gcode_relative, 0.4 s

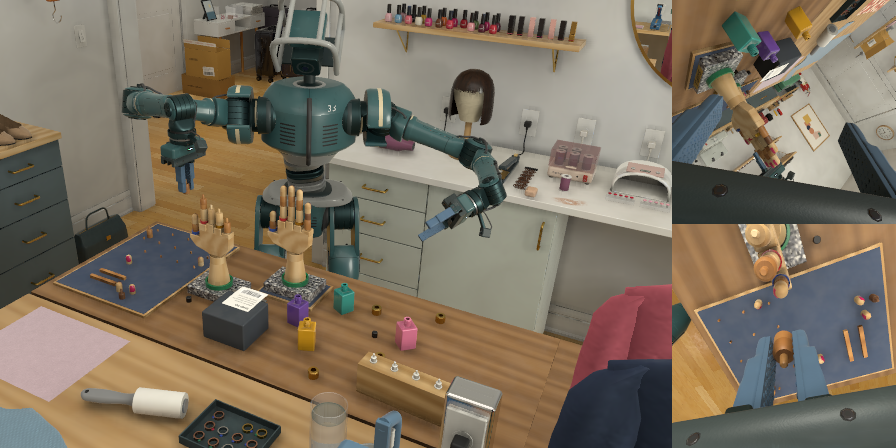R 459 -317 287, 0 0 -100, 81 -58 0, 16. L 545 304 212, 37 -85 -38, 72 0 70, 100. Base. Camera 2016 -13 960, -89 5 -45, 4 100 3

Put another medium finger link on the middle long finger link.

T1 G91 G1 X38.5 Y57.8 Z15.6 A0.2 B0.1 C5.1 S0.0
